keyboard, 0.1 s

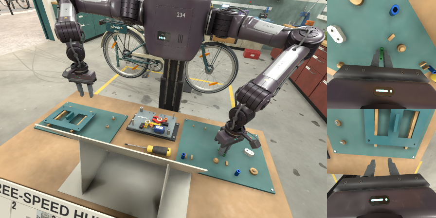R -345 452 662, 0 100 0, -100 0 8, 36. L 297 535 419, 0 100 0, -91 0 -41, 11. Base. Camera 548, 5 61 79, 100 -8 0

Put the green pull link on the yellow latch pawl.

L> r6 x3
